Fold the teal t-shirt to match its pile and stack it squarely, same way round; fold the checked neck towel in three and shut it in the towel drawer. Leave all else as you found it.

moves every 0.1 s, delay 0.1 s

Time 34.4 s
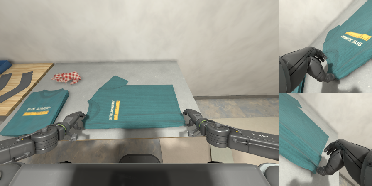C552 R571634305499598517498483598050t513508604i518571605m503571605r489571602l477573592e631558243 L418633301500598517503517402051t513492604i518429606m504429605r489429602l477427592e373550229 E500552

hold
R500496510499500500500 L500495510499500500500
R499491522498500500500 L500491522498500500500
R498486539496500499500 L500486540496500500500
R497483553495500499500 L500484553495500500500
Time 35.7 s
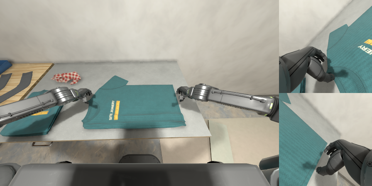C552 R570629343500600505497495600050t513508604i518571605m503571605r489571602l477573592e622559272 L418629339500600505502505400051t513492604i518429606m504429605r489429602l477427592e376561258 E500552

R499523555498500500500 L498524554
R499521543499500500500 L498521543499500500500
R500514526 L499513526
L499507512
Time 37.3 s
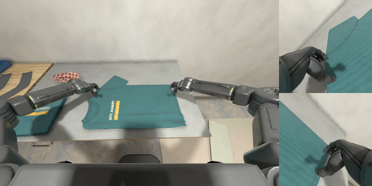C552 R568644367500600500497500600060t513503604i518576605m503575605r489576602l477577591e609566289 L417644363500600500503500400060t513497604i518424606m504424605r489424602l478425592e387570277 E500552

R500515499 L500517499
R500512499 L501512499
R500507499 L500508499
R500504499500500500500
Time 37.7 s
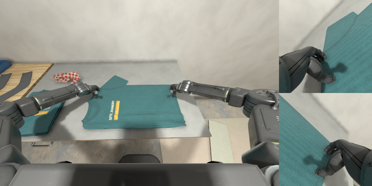C552 R568650367500600500497500600060t513503604i518576605m503575605r489576602l477577591e607569289 L417650363500600500503500400060t513497604i518424606m504424605r489424602l478425592e389572278 E500552

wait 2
R500501499
Rt500500501
Rt500505501i500497500m501497501r500497500l500497501 Lt500497500i500502500m500503500r500503500l499502500
R500501498t500506500i500495500m500495500r500494500l500495501 L500501498t500494500i500504500m500505500r500505500l499504500
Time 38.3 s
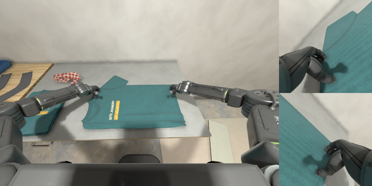C552 R568650367500600501497499600060t513503604i518576605m503575605r489576602l477577591e607569290 L417651364500600501503501400060t513497604i518424606m504424605r489424602l478425592e389573279 E500552

R500501496t500504500i500495500m500495500 L500501496r500505500l499503500
R500501495t500504500i500495500m500495500r500495500l500496500 L500501495t500494500i500504500m500505500r500505500l499500499
R501501495t500504500i500495500m500495500r500495500l500496500 L500501495t500495500i500504500m500505500r500505500l499498498
R500501494t500504500i500495500m500495500r500495500l500496500 L500501495t500495500i500505500m500505500r500505500
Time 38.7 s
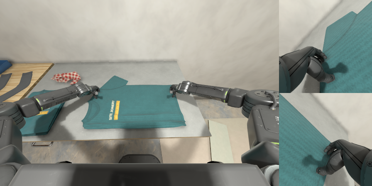C552 R568650367500600501497499600051t513507605i518571605m503571605r489569602l477571592e607569289 L417651363500600501503501400053t513493604i518427605m504429605r489430602l477432594e389573278 E500552

R500501494t500504500i500495500m500495500r500495500l500496500 L500501495t500495500i500505500m500505500r500505500l500493498
R500501494t500504500i500495500m500495500r500495500l500496500 L500501494t500495500i500505500m500505500r500505500
R501501495t500504500i500495500m500496500r500495500l500496500 L500501494t500495500i500505500m500505500r500505500
R501501495t500504500i500495500m500496500r500495500l500496500 L500501494t500495500i500505500m500505500r500505500
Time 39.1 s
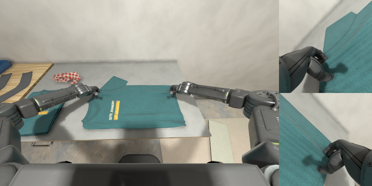C552 R568650365500600501497499600040t512512605i518565605m503565605r489563602l477566592e608569289 L417651362500600501503501400043t513489604i518432605m504434605r489436602l477425592e388573278 E500552

R501501494t500504500i500495500m500496500r500495500l500496500 L500501495t500496500i500505500m500505500r500505500
R501502494t500505500i500495500m500496500r500495500l500496500 L500501495t500496500i500505500m500505500r500505500
R501502494t500505500i500495500m500496500r500495500l500496500 L500501495t500496500i500506500m500505500r500505500
R501501494t500504500i500495500m500496500r500495500l500495500 L500501494t500496500i500506500m500505500r500505500
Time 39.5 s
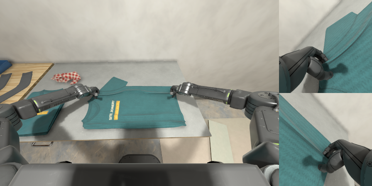C552 R568650364500600501497499600030t512517604i518560605m503560605r489557602l477561592e609569288 L417650361500600501503501400033t512484604i518437605m504440605r489442602l477424591e388573277 E500552

R501501495t500505500i500495500m500496501r500495500l500495500 L500501494t500496500i500506500m500505500r500505500
R500502495t500505500i500494500m500496501r500495500l500494500 L500501494t500497500i500506500m500505500r500505500
R500502495t500505500i500494500m500495500r500495500l500494500 L500501494t500497500i500506500m500505500r500505500
R500502494t500505500i500494500m500494500r500495500l500494500 L500501494499500500500t500497500i500506500m500505500r500506500
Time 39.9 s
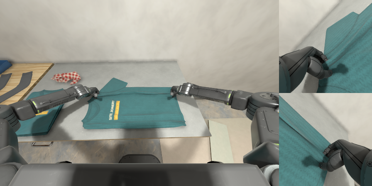C552 R568650363500600501497499600020t513522605i518555606m503555605r489551602l477555592e610569287 L417650359500600501503501400022t513479604i518444606m504446605r489448602l477424591e387573276 E500552

R501502494t500505500i500493500m500495500r500495500l500494500 L500501495t500497500i500507499m500505500r500506500
R501502494t500505500i500493500m500495500r500495500l500494500 L501501495t500497500i500507499m500505500r500506500
R501502494t500506500i500492500m500494500r500495500l500494500 L501501495t500497500i500506500m500505500r500506500
R501502494t500506500i500491499m500494500r500495500l501494500 L500501494t500497500i500505500m500505500r500506500
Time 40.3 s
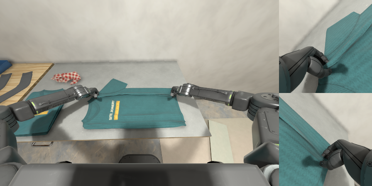C552 R568650362500600501497499600009t512527605i518549606m503549606r489544602l476547592e610569286 L417650358500600500503500400012t513476604i518451605m504452605r489456603l477424591e386572275 E500552

R501502494t500507500i500491498m500494500r500495500l501495499 L500501494t500497500i500506500m500505500
Rt500508499i499494498m500493499 Lt500496500i500506499m500505500
Rt500504499i499497499m500493499 Lt500496500i500507498m500506499
Rt502518494i498489496m501494497 Lt500495500
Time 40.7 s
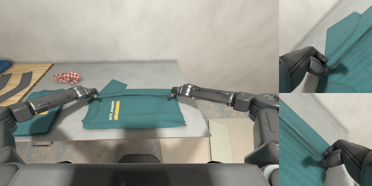C552 R568650361500600501497499600003t512529606i519544606m503544607r489539603l477540591e611569286 L418650357500600500503500400004t513473604i518457606m504457606r489461603l477424591e386572274 E500552

Rt504530487i497482492m501492495 Lt500494500m500502500
Rt505538479i497477488m501489493 Lt500491497i499504498m500503498l500501500
Lt502478491i498511495m500508496l500502501
Lt504468484i497518492m501512494l500502501
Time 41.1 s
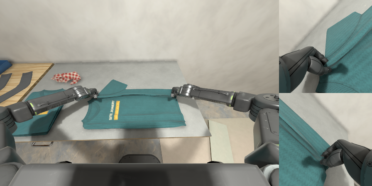C552 R568650360500600501497499600000t513531605i519544606m504544606r489538602l477540591e611569286 L418650357500600500503500400002t513472605i519458605m504458606r489461603l477425592e386572274 E500552

Lt504466482i496519491m502512494
Lt504466482
Lt505465481i497518490m503512493
Lm503512494
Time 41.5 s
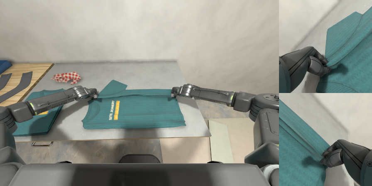C552 R568650360500600501497499600000t513531605i519544606m507544606r489538602l477540591e611569286 L418650357500600500503500400000t512471605i518460605m502459606r490462603l477427592e386572274 E500552

R500501498 L499500499
R500497497 L499495498t505466482
R501490496e504491498 L500488496
R501480494 L500479494m502513493
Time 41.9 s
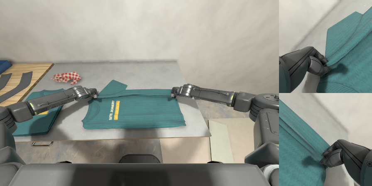C552 R568650360500600501497499600000t513531605i519544606m507544607r489538602l477540591e611569285 L417650357500600500503500400000t512471605i518459605m503459606r490462603l477427592e386572274 E500552

R502471492 L499470492
R502467489499500500500 L499466489
R502465488498500500500 L499465488498500500500
R501466487497500500500 L500465487497500500500
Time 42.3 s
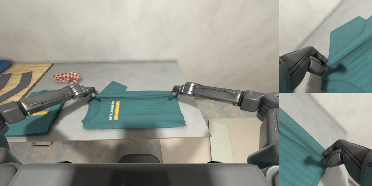C552 R569643358500600500497500600000t513531605i519544606m507544607r489538602l477540591e614565283 L417643354500600500503500400000t513471605i518460605m503459607r490462603l477427592e383569270 E500552

R501466486496500500500 L500466487496500500500
R501467485496500500500 L500467485496500500500e492484489
R502467484496500500500 L500467484496500500500e493484490
R502468483496500500500 L500468482496500500500e492484487
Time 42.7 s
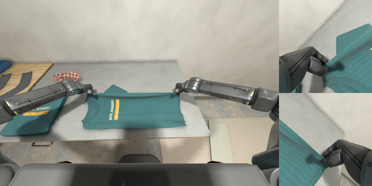C552 R569632354500600497497503600000t513531605i519544606m507544607r489538602l477540591e618560279 L417632350500600497503497400000t513471605i518460605m503459607r490462603l477427592e380564267 E500552

R501468482496500500500 L500468481
R501469480496500500500 L500469480497500500500
R501470479 L500470479496500500500
R502471477496500500500e509487486 L500471478496500500500
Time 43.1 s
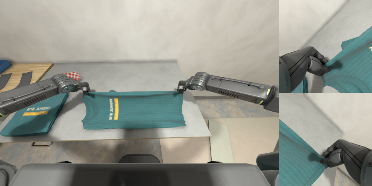C552 R569622349500600493497507600000t513531605i519544606m507544607r489538602l477540591e621556275 L417622345500600493503494400000t513471605i518460605m503459607r490462603l477427592e377559262 E500552

R502472477496500500500e509488486 L500472477496500500500
R501473476495500500500e508489486 L500473476496501500500
R501474475495500500500e507491486 L501473475495501500500e498493490
R501475474495499499500e507492486 L501475473495500499500e495492484
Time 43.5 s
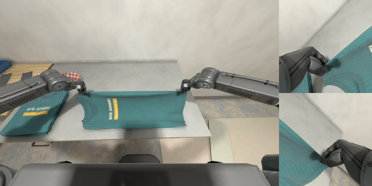C552 R570613342500599489498511599000t513531605i519544606m507544607r489538602l477540591e624552270 L417613338500599490503490401000t513471605i518460605m503459607r490462603l477427592e376556257 E500552

R501475473495499499500e506492485 L501476472494500499500
R501476471494500500500 L501477471494500499500
R501478470494500500500 L501477471494500500500
R501480470494500500500 L501479470494500500500
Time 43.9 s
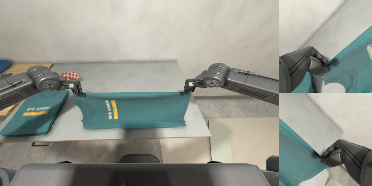C552 R570605333501599484497516599000t513531605i519544606m507544606r489538602l477540591e626550265 L417606330501599484503484401000t513471605i518460605m503459607r490462603l477427592e374554251 E500552

R501481470494500500500 L501480470494500500500
R502483469494500500500 L500483469494500500500
R502484468494500500500 L501484468495500500500
R501485467495500500500 L501485467495500500500
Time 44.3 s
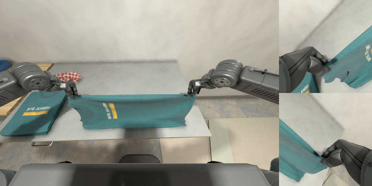C552 R570599324500598478497522598000t513531605i519544606m507544606r489538602l477540591e628549260 L418599320501598478503478402000t513471605i518459605m503459607r490462603l477427592e373552246 E500552

R501486467495500500500 L501487466495500500500
R501488466495500500500 L501488466495500500500
R501489467495500499500e503497481 L500490467495500500500
R502491471495500499500e503494483 L500491471496500500500
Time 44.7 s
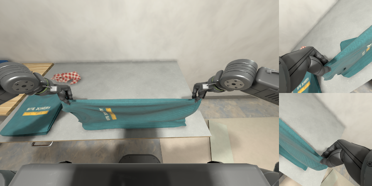C552 R571595314500596473497527596000t513531605i519544606m507544606r489538602l477540591e630549254 L418595310501596473503473404000t513471605i518459605m503459607r490462603l477427592e372551239 E500552

R501494477e502492487 L500493477496500500500e500497487
hold
L500498493
hold
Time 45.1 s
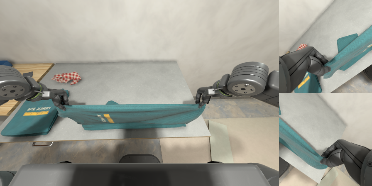C552 R571594306501595470497530595000t513531605i519544606m507544606r489538602l477540591e630548249 L418594303500595469503469405000t513471605i518459605m503459607r490462603l477427592e372551234 E500552

R500499499
hold
hold
hold
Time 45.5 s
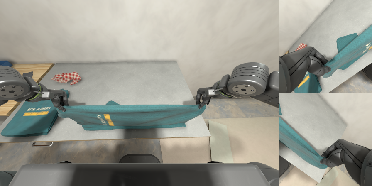C552 R571594305501595469497531595000t513531605i519544606m507544606r489538602l477540591e630548249 L418594302501595469503469405000t513471605i518459605m503459607r490462603l477427592e372551233 E500552

hold
hold
hold
hold
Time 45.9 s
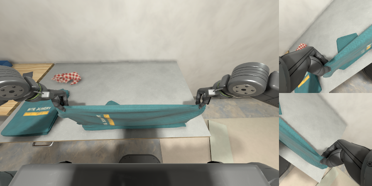C552 R571594305501595469497531595000t513531605i519544606m507544606r489538602l477540591e630548249 L418594302500595469503469405000t513471605i518459605m503459607r490462603l477427592e372551233 E500552

hold
hold
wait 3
R501503502 L500504502
R500508506 L500508506
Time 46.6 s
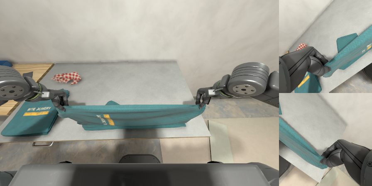C552 R571594305501595469497531595000t513531605i519544606m507544606r489538602l477540591e630548249 L418594302500595469503469405000t513471605i518459605m503459607r490462603l477427592e372551233 E500552

R500514512 L500514512
R500519517 L500518517
R500521521 L499521521
R500521522 L499522522
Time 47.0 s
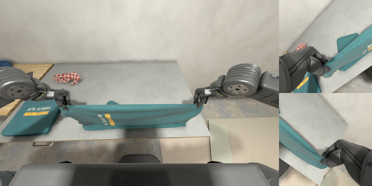C552 R571597309501595469497531595000t513531605i519544606m507544606r489538602l477540591e630547252 L418597305500595469503469405000t513471605i518459605m503459607r490462603l477427592e372551236 E500552

R500521523e493493522 L499521523501500500500
R499521523 L499521523
R500522523 L499521523
R500522522 L499522523
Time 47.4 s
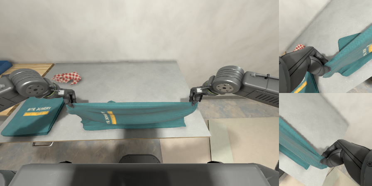C552 R571604316501595469497531595000t513531605i519544606m507544606r489538602l477540591e628546258 L418604312501595469503469405000t513471605i518459605m503459607r490462603l477427592e373552243 E500552

R500523521 L500523522
R500524521 L500524521
R500525520 L500524520
R500525520 L499525519
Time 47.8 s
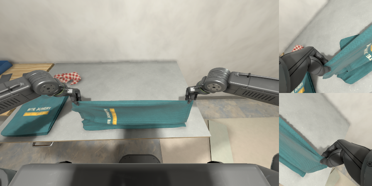C552 R570612323501595469497531595000t513531605i519544606m507544606r489538602l477540591e626545265 L418612320501595469503469405000t513471605i518459605m503459607r490462603l477427592e374554250 E500552

R500525519 L499525519
R499525519e489502522 L499525519
R499525519e489502521 L500525519
R500525520e487503523 L499525519
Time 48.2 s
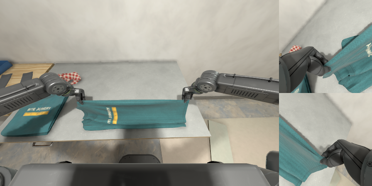C552 R570620330501595469497531595000t513531605i519544606m507544606r489538602l477540591e623546271 L417620326501595469503469405000t513471605i518459605m503459607r490462603l477427592e375556256 E500552

R500525520 L499526519
R500525520 L499525520
R500526519 L500525520
R500525519 L500525520
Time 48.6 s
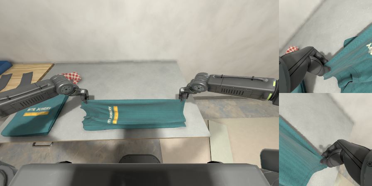C552 R570628336501595469497531595000t513531605i519544606m507544606r489538602l477540591e619548278 L417628333501595469503469405000t513471605i518459605m503459607r490462603l477427592e378559262 E500552

R500525520 L499524520
R500524521 L499524520
R499523521 L499523521
R499522522 L500522522
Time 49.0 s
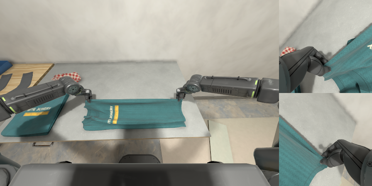C552 R570636342501595469497531595000t513531605i519544606m507544606r489538602l477540591e615551284 L417635338501595469503469405000t513471605i518459605m503459607r490462603l477427592e381563269 E500552

R499521523 L500521523
R499520524e480511520 L500520524
R499519524e479511520 L500519525e517510523
R499517525 L500518525e518509524
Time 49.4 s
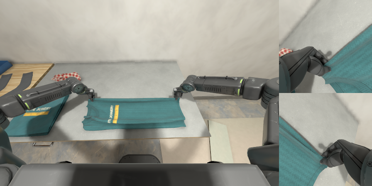C552 R569643349501595469497531595000t513531605i519544606m507544606r489538602l477540591e609555290 L417643346501595469503469405000t513471605i518459605m503459607r490462603l477427592e385567275 E500552

R499514522 L500514522
R499511518 L500511518
R500507511 L500506511
hold
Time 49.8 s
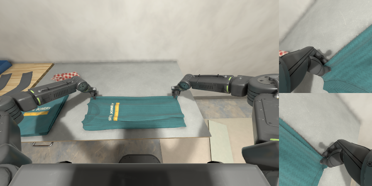C552 R569648357501595469497531595000t513531605i519544606m507544606r489538602l477540591e603558295 L417648354501595469503469405000t513471605i518459605m503459607r490462603l477427592e390568281 E500552

hold
hold
hold
hold
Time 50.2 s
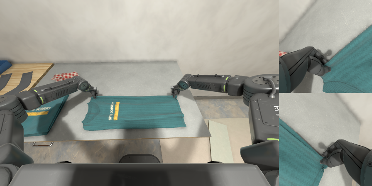C552 R569649359501595469497531595000t513531605i519544606m507544606r489538602l477540591e602559296 L417649356501595469503469405000t513471605i518459605m503459607r490462603l477427592e391569283 E500552

hold
R500499499
hold
R500499500 L500499500
R500500503 L500499502
R500500505 L500500505
R500501508 L500500507
R500500509 L500501507
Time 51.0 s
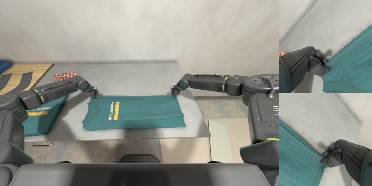C552 R569649360501595469497531595000t513531605i519544606m507544606r489538602l477540591e602559296 L417649356501595469503469405000t513471605i518459605m503459607r490462603l477427592e391569283 E500552

R500500509 L500500507
R500500508 L500500506
hold
L501500502
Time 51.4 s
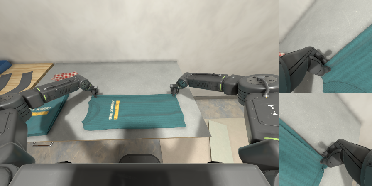C552 R569649363501595469497531595000t513531605i519544606m507544606r489538602l477540591e600560298 L417649359501595469503469405000t513471605i518459605m503458607r490462603l477427592e393570285 E500552

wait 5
L500499499
hold
Rt503531484i497483492m497491495r500504501l498503501 Lt504471486i498514493m501508494r499496500l500499500
R501499499t501508496i499503500m496505499r499515502l496513503 L500498499t501492496i500495500m500491500r498486502l500500499
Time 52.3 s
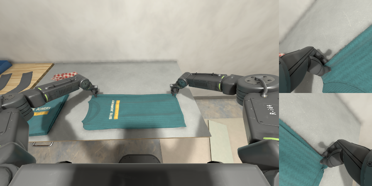C552 R569649364501595469497531595000t513531605i519544606m507544606r489538602l477540591e599561298 L417649360501595469503469405000t513471605i518459605m503458607r490462603l477427592e394570285 E500552

R501498499t500485499i500521500m497521499r499526502l499527502 L500498499501500500500t500515500i500476501m500476500r499472501
R500498499502500501500t500476500i499525500m499526500r500528500l501527499 L500498499502500500500t500523500i500471500m500477499r500473500l501501500
R500497499t500473500i498519498m500520499r501518498 L500498499t500525501i499477499m501484498
R500497499503500500500t500486499i499510498m500509499l502508498 L501497498503500500500t500512500i499490499m500490499l500498499
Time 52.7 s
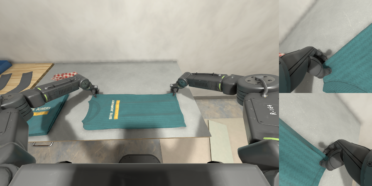C552 R569649364501595469497531595028t513521605i519561607m503562606r488563605l475564594e599560298 L417649360501595470503470405029t513481604i518439606m503439607r488437604l477429593e393570285 E500552

R500497499503500500500t500496500 L501497498503500500500m500495500r501497499
R500497499504500500500i500502500l501502500 L501496499504500500500r501498499
R500496499 L500496500t500499500
R500495500503500500500 L500495500503500500500
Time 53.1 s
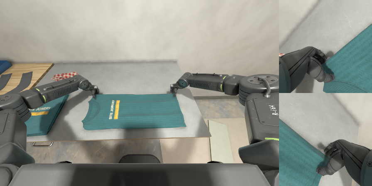C552 R569649364501596473497527596051t513507605i517571605m503571605r489571603l476573592e600560297 L417649360500596473503473404051t513493604i517429605m503430606r489430602l478430593e392570284 E500552

R500493500503500500500 L500493500503500500500
R500490501504500500500 L500490501504500500500
R500484501504500500500e503491499 L500484501504500500500
R500477502505500500500e505485497 L500477502505500500500
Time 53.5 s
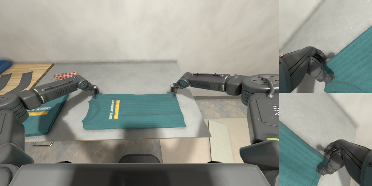C552 R569647364501597476497524597051t513508605i517571605m503571605r489571603l477573592e602559296 L417647360500597476503476403050t513492604i517429605m503430606r490429602l478430593e391569283 E500552

R500469502506500500500 L500468502506500500500
R500461501508500500500 L500460501508500500500
R500456498509500501500 L501455498509500500500
R500453494511500501500 L501453494511500500500
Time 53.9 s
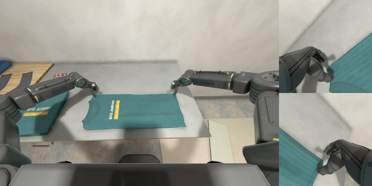C552 R569639365501598482497518598051t513508605i517571605m503571605r489571603l477573592e604554294 L417639361500598482503482402050t513492604i517429605m503430606r490429602l478430593e389566280 E500552

R501456491512500501500 L501456492512500500500
R501463489513500500500 L501463490513500500500
R500474491510500500500 L500474491510500500500
L500485494
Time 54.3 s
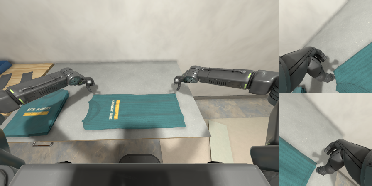C552 R569625364500600495497505600051t513508605i517571605m503571605r489571603l477573592e611549288 L417625360500600494503494400050t513492604i517429605m503430606r490429602l478430593e383562274 E500552

hold
R500498499 L501498499501500500500
hold
hold
